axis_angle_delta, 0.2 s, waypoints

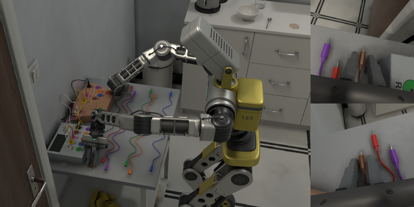R 550 -275 16, -4 -67 -74, -100 7 -1, 21. L 586 243 16, 6 66 -75, 100 -8 0, 20. Base. Camera 135 1433 1436, 11 -75 -65, -99 -15 1

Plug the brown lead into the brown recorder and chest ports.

right position: 0.0 0.0 -0.1; rotation: 0.84 -0.45 0.31 0.7; gripper: 0.0
left position: 0.0 0.0 -0.1; rotation: -0.50 0.85 0.15 0.3; gripper: 0.0
base: 0.0 0.0 0.0
